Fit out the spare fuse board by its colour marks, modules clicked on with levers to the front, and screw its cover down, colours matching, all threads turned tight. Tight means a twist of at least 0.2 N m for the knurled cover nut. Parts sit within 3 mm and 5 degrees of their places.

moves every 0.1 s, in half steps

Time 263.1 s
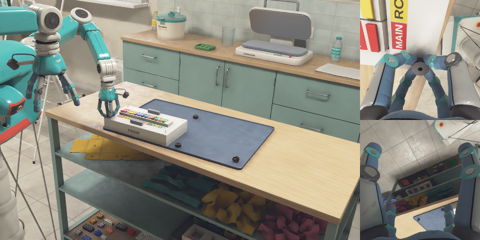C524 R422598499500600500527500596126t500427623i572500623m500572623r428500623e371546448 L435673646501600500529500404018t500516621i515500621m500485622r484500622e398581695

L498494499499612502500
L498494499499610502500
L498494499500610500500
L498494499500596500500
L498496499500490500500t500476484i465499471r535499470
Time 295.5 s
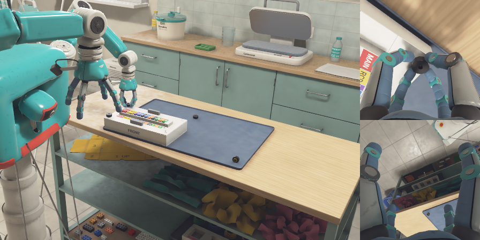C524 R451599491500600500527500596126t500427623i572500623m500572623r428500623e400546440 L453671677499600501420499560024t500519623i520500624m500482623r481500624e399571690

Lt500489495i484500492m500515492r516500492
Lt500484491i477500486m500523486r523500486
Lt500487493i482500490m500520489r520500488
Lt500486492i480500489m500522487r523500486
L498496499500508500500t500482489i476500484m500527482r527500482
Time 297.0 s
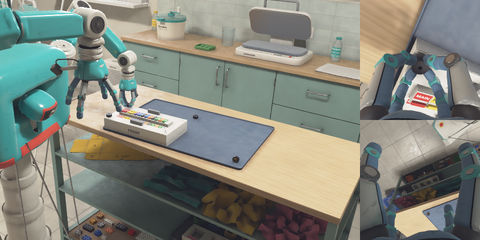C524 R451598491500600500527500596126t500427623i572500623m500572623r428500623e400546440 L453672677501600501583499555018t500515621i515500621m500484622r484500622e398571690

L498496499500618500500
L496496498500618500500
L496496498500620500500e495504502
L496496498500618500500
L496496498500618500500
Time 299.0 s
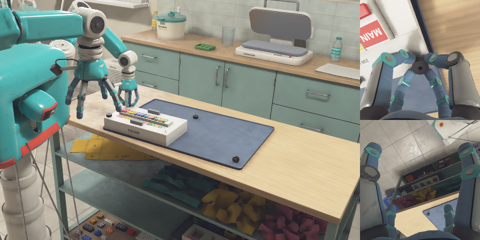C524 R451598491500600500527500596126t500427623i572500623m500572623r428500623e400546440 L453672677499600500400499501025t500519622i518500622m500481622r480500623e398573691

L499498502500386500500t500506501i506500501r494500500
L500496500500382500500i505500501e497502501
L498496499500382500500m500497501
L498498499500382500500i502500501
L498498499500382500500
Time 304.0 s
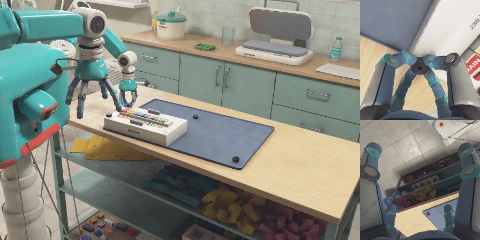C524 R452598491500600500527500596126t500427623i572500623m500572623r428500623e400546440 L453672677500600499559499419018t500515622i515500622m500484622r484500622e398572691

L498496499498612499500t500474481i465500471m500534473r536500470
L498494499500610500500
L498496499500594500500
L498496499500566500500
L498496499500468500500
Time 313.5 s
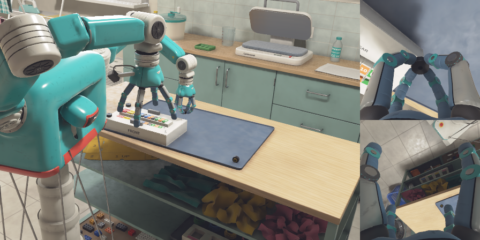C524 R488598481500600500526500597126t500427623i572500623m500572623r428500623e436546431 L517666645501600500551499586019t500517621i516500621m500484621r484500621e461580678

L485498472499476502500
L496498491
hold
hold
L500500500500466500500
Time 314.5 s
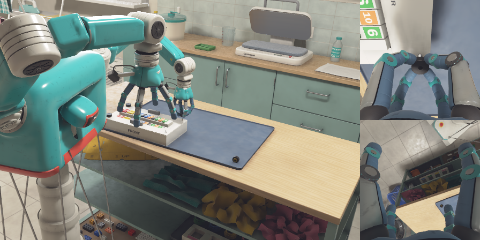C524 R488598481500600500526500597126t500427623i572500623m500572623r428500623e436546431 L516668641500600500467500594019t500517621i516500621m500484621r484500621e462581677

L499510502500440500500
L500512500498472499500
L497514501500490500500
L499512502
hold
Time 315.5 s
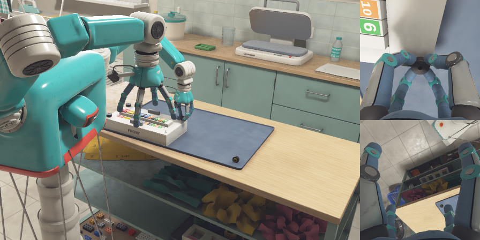C524 R487598481500600500526500597126t500427623i572500623m500572623r428500623e436546431 L516672641500600500470500596019t500517621i516500621m500484621r484500621e464582677

L499502502500612500500
L499502502500612500500
L499502502500612500500
L499502502500612500500
L501502503500612500500
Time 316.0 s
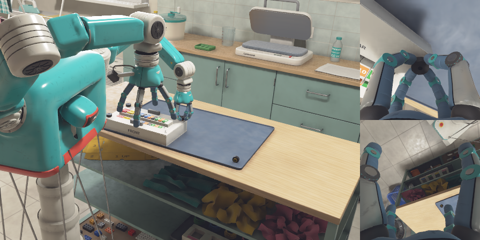C524 R487598481500600500526500597126t500427623i572500623m500572623r428500623e436546431 L516672641500600500567500574019t500517621i516500621m500484621r484500621e464582677

L501502503500612500500
L501502503500612500500t500492496
L501502503500612500500e504498497
L501502503500612500500
L502502501500612500500
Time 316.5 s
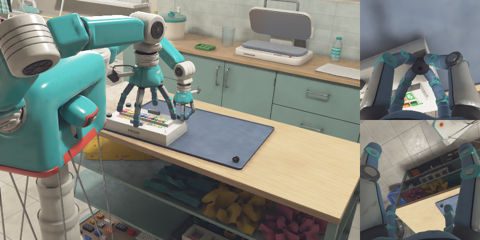C524 R487598481500600500526500597126t500427623i572500623m500572623r428500623e436546431 L516672641500600500598500479019t500517621i516500621m500484621r484500621e464582677

L502502501500614500500
L500502500500614500500
L500502500500612500500
L500502500500612500500
L500502500500612500500
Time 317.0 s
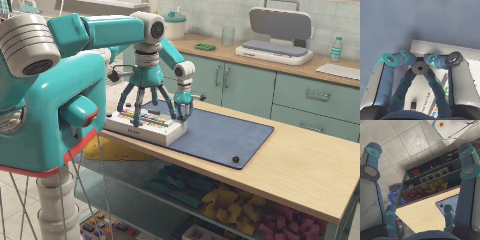C524 R487598481500600500526500597126t500427623i572500623m500572623r428500623e436546431 L516672641500600500531500405019t500517621i516500621m500484621r484500621e464582677

L500502500499612502500e504496497
L500502500499612502500
L500502500500612500500
L500502500500612500500
L498502499500614500500
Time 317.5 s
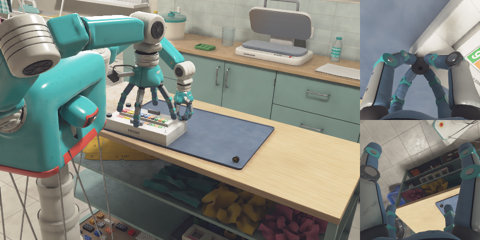C524 R487598481500600500526500597126t500427623i572500623m500572623r428500623e436546431 L516672641500600500442500418019t500517621i516500621m500485621r484500621e464582677

L498502499500614500500
L498502499500612500500
L498502499500612500500
L497502501500612500500
L497502501502604501500t500494497i488500494m500511494r512500494
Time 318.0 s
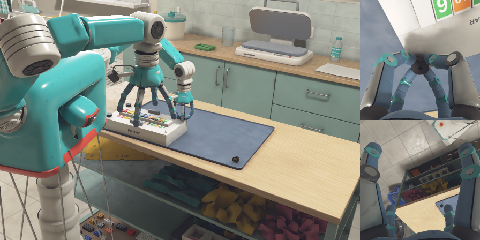C524 R487598481500600500526500597126t500427623i572500623m500572623r428500623e436546431 L516672641501600500402501520019t500517621i516500621m500484621r484500621e464582677

L499502502502566501500t500498499i496500498m500504498r504500498
Lt500501500i501500500m500499500r499500500
L497502501499506502500t500502500i502500500m500498500r498500500
Lt500503500i503500500m500497500r497500500
Lt500504500i504500500m500496500r496500500
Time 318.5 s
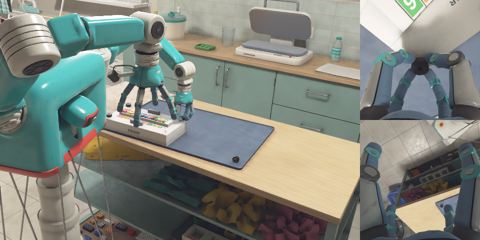C524 R488598481500600500526500597126t500427623i572500623m500572623r428500623e436546431 L516672641500600500412500547024t500520621i519500622m500482621r482500622e464583677

Lt500513501i515500501m500484501r486500501
Lt500513501r486500501
Lt500510501m500488501r488500501
Lt500505501i506500501m500494501
L500496500500492500500
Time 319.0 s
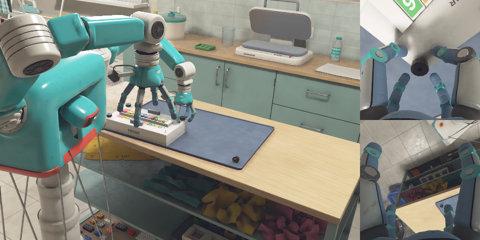C524 R488598481500600500526500597126t500427623i572500623m500572623r428500623e436546431 L516673641500600500412500547053t500533623i533500623m500467623r467500623e464583677

L500496500501450498500e501492498
L500498500501406498500m500499500
L500496500500386500500
L497498501500382500500
L497498501500382500500
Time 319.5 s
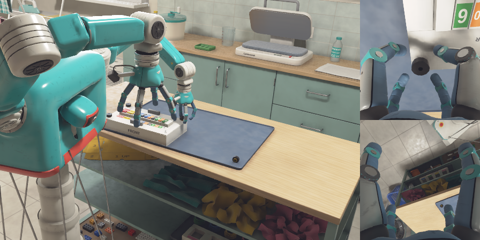C524 R488598481500600500526500597126t500427623i572500623m500572623r428500623e436546431 L516672641500600500402500479056t500534623i534500623m500466623r466500623e464582677

L497496501498382499500
L499496502500380500500
L500496500500380500500
L500498500500382500500
L498498499501382498500
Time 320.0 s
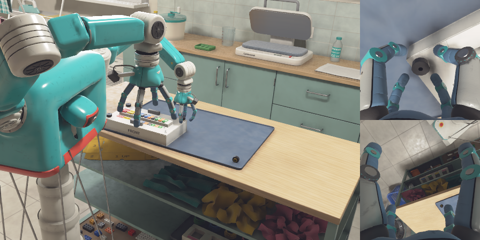C524 R488598481500600500526500597126t500427623i572500623m500572623r428500623e436546431 L516672641499600500487500401056t500534623i534500623m500465623r466500623e464582677

L498496499501382498500e501494498
L497496501500382500500
L500496500500382500500
L499498502500382500500
L500498500500380500500
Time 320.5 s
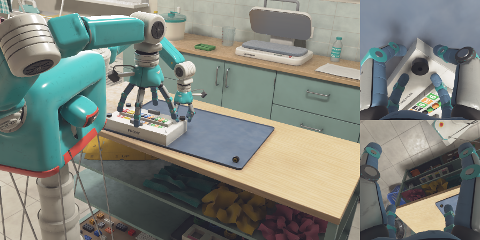C524 R488598481500600500526500597126t500427623i572500623m500572623r428500623e436546431 L516672641500600500577500436056t500534623i534500623m500465623r466500623e464582677

L498496499500382500500
L498496499501382498500
L497496501501382498500
L497498501500382500500
L500498500500380500500
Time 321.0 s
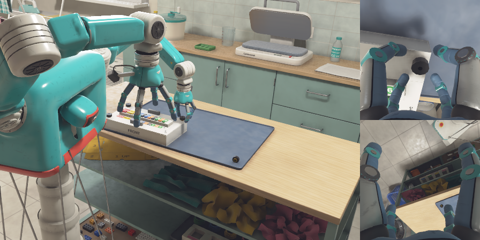C524 R488598481500600500526500597126t500427623i572500623m500572623r428500623e436546431 L516672641500600500586500551056t500534623i534500623m500465623r466500623e464582677

L500496500500380500500e501494498
L499496502500382500500
L500496500500382500500
L497498501500380500500
L498498499500382500500
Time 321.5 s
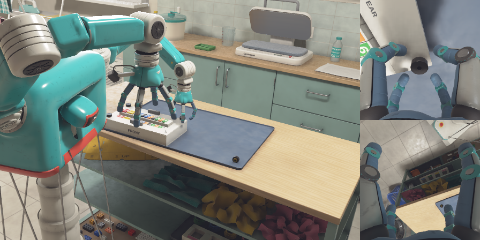C524 R488598481500600500526500597126t500427623i572500623m500572623r428500623e436546431 L516672641500600500490500600056t500534623i534500623m500465623r466500623e464582677

L498496499500390500500t500496500i495500500m500504500r503500500
L498496499500432500500t500488500i488500500m500512500r511500500
L499498502501476498500t500488500i488500500
Lt500488500i487500500m500512500r511500500
L498498499500500500500t500494500i494500500m500511500r511500500
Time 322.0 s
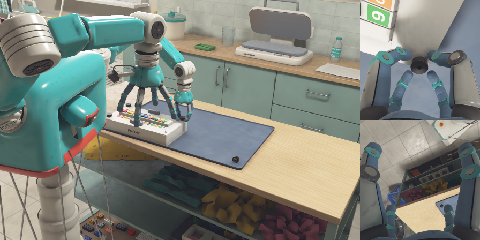C524 R488598481500600500526500597126t500427623i572500623m500572623r428500623e436546431 L516672641500600500441500581033t500522623i523500624m500476623r476500623e464582677

Lt500495500i494500499m500505500r504500500
Lt500496500i495500500m500505500r505500500
Lt500498499i496500499m500503499r503500499
Lt500494497i490500496m500510496r509500496
Lt500489495i484500492m500516492r515500493
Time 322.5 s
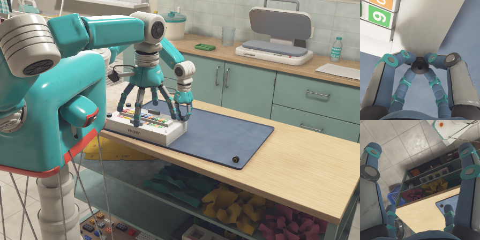C524 R488598481500600500526500597126t500427623i572500623m500572623r428500623e436546431 L516672641500600500442500581022t500518623i517500623m500483623r482500623e464582677

Lt500488494i483500491m500517491r516500492
L499496502
hold
hold
hold
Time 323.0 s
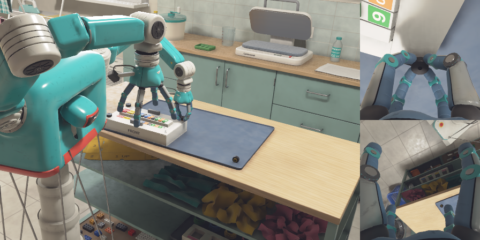C524 R488598481500600500526500597126t500427623i572500623m500572623r428500623e436546431 L516672641500600500442500581019t500516622i516500623m500484623r484500622e464582677

L500496500500546500500t500488493i481500489m500519489r518500490
L500496500500592500500t500484491i476500485m500524485r522500487
L499496502500608500500i475500484m500525485r523500486
L499496502500610500500t500483490i474500483m500526484r524500485e501494498
L500496500500610500500t500481488i471500480m500528480r527500482
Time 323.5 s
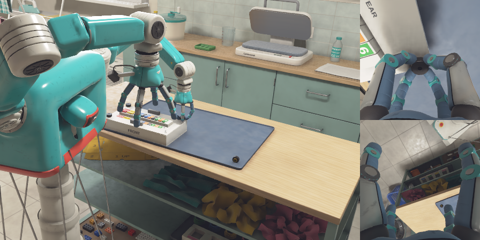C524 R488598481500600500526500597126t500427623i572500623m500572623r428500623e436546431 L516672641500600500513500599018t500516622i516500622m500484622r484500622e464582677

L500496500500610500500m500529480
L499496502500610500500
L499496502500612500500t500480488i471500479r528500481
L500496500500610500500i470500479m500530479
L500496500500610500500
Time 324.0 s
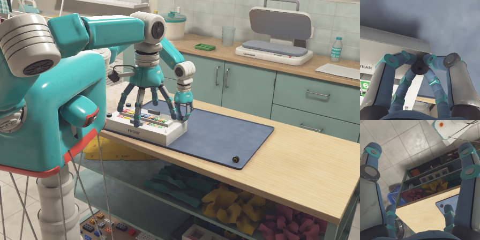C524 R488598481500600500526500597126t500427623i572500623m500572623r428500623e436546431 L516672641500600500592500539018t500515622i516500622m500484622r484500622e464582677

L499496502500610500500
L499496502500610500500
L500496500500610500500
L499496502500610500500
L499496502500612500500e501494498
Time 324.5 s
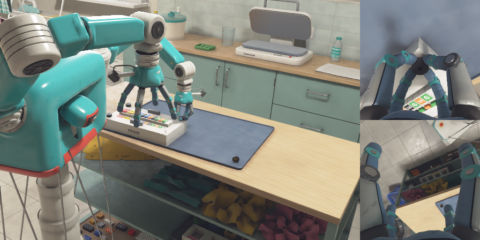C524 R488598481500600500526500597126t500427623i572500623m500572623r428500623e436546431 L516672641500600500586500449018t500515622i515500622m500484622r484500622e464582677

L499496502500610500500
L500496500500610500500
L499496502500610500500
L499496502500610500500i471500480m500529480
L499496502500610500500
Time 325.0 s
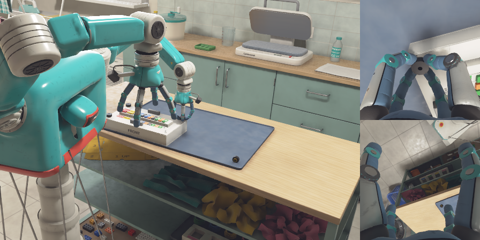C524 R488598481500600500526500597126t500427623i572500623m500572623r428500623e436545431 L516672641500600500499500400018t500516622i515500622m500484622r484500622e464582677

L499496502500610500500
L499496502500610500500
L499496502500610500500
L499496502500610500500
L499496502500610500500e502494496
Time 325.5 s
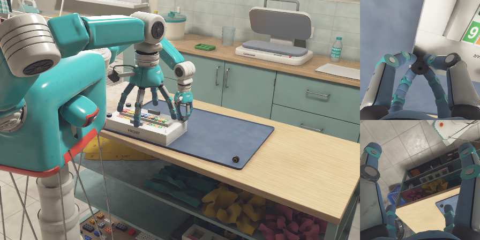C524 R488598481500600500526500597126t500427623i572500623m500572623r428500623e436545431 L516672641500600500409500459018t500516622i516500622m500484622r484500622e464583677

L499496502500610500500t500485492i477500486m500522486r522500487
L499496502500610500500t500495497i491500496m500508496r508500496
L499496502500604500500t500501500i501500500m500499500r499500500
L500496500500566500500t500502500i502500500m500498500r498500500
L500496500500516500500t500503500i502500500m500497500r497500500
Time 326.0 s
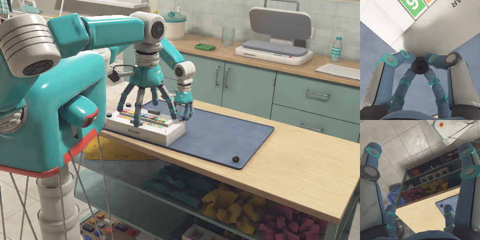C524 R488598481500600500526500597126t500427623i572500623m500572623r428500623e436546431 L516672641500600500412500547022t500518623i518500623m500482623r483500622e464582677

L498498499500454500500t500504500i503500500m500496500r496500500
L497498501500406500500t500507500i507500499m500493500r494500500
L497498501500386500500i507500500r494500501
L497498501500382500500i505500500
L498498499500382500500r497500501
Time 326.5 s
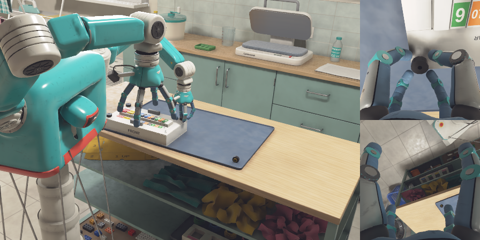C524 R488598481500600500526500597126t500427623i572500623m500572623r428500623e436546431 L516672641500600500405500470036t500525623i525500623m500476623r476500623e464582677

L500498500500382500500
L500498500500382500500
L497498501500380500500e501492498
L498496499500380500500m500499501
L498496499500382500500
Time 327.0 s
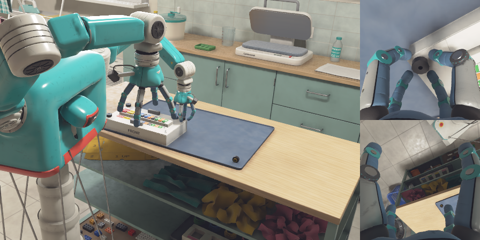C524 R488598481500600500526500597126t500427623i572500623m500572623r428500623e436546431 L516672641500600500486500401038t500526623i525500623m500475623r475500623e464581677

L497498501500382500500
L499498502501380498500
L500498500501382498500
L498498499500382500500
L498498499500382500500
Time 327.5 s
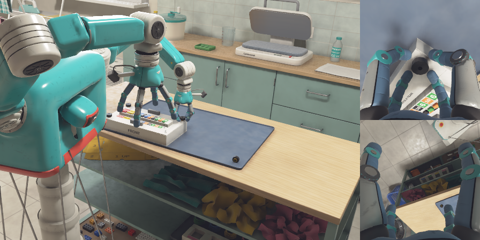C524 R488598481500600500526500597126t500427623i572500623m500572623r428500623e436546431 L516672641500600500583500444039t500526623i525500623m500474624r475500623e464582677

L499498502500382500500
L499496502500380500500
L500496500500380500500
L498498499500382500500
L498498499500382500500e501494498
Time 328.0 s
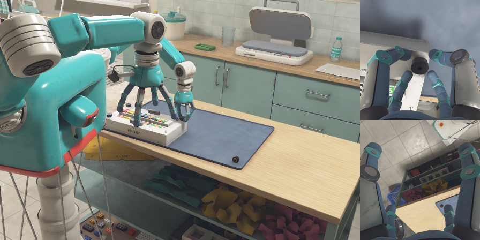C524 R488598481500600500526500597126t500427623i572500623m500572623r428500623e436546431 L516672641500600500586500550039t500526623i525500623m500474624r475500623e464582677

L500498500501382498500
L500496500501382498500
L497498501500382500500
L497498501500382500500t500497501i497500501m500505500r504500500
L497498501500380500500t500490501i490500501m500506500r505500500
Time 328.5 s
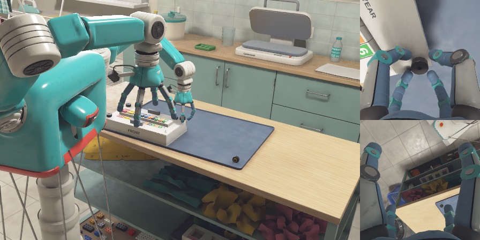C524 R488598481500600500526500597126t500427623i572500623m500572623r428500623e436546431 L516672641500600500492500600037t500525623i525500623m500475624r475500623e464582677

L500498500500390500500i490500500m500506499r505500500
L500498500500430500500t500494500i494500500m500506500r505500500
L500498500500474500500t500497500i496500500m500506500r505500500
Lt500494497i491500496m500507497r507500497
Lt500486492i479500488m500518490r517500490
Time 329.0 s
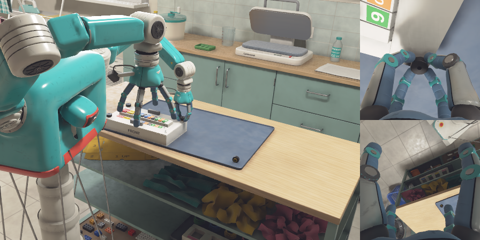C524 R487598481500600500526500597126t500427623i572500623m500572623r428500623e436546431 L516672641500600500442499581023t500517624i518500624m500481624r482500623e464582677

L498498499498500499500t500485492i478500487m500518489r517500490
Lt500490495i484500492m500513493r511500494
Lt500489495i483500492m500514493r512500494
L500494500500508500500t500487494i481500490m500516492r515500493
L500494500500550500500t500487493m500517491r515500492
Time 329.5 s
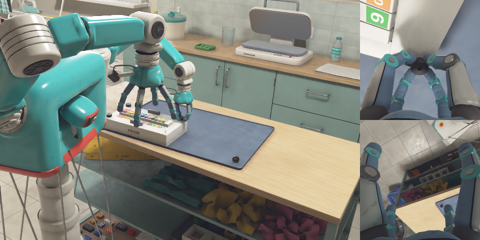C524 R488598481500600500526500597126t500427623i572500623m500572623r428500623e436546431 L516672641500600500444500583020t500516623i517500623m500482622r483500622e464582677

L500496500500594500500m500516491
L500496500501614498500t500488494i482500490m500515492r514500493e501494498
L498496499501618498500
L498496499500618500500
L498496499500618500500
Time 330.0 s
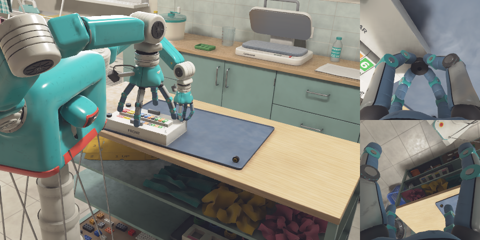C524 R488598481500600500526500597126t500427623i572500623m500572623r428500623e436546431 L516672641500600500540500591020t500516623i517500623m500482622r483500622e464582677

L498496499500618500500i483500491r513500494
L497496501500620500500
L497496501500620500500
L497496501500618500500
L497496501500618500500
